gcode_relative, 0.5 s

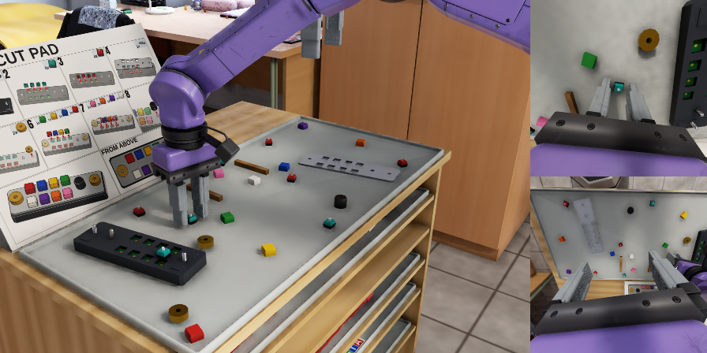R 481 87 268, 0 0 -100, 0 100 0, 94. L 620 297 25, 0 0 -100, 40 92 0, 28. Base. Camera 167 959 469, 39 -81 -43, -90 -43 -1

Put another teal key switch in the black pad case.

T2 G91 G1 X-0.2 Y0.7 Z13.5 A0.0 B0.0 C0.2 S0.3
